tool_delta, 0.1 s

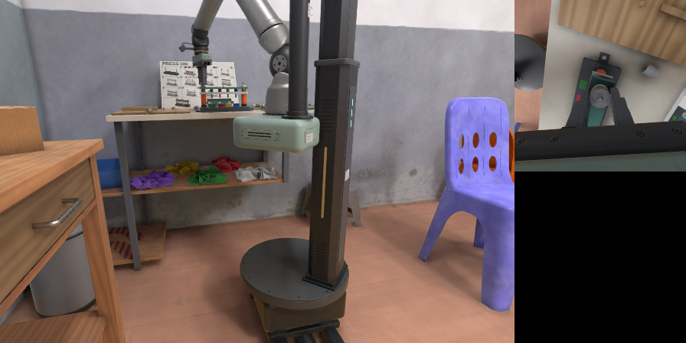R -257 -62 1416, 0 100 0, -57 0 82, 27. Base. Camera 876, 0 26 97, 100 1 0

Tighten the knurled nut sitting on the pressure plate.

R501500501500500554473 B500500500
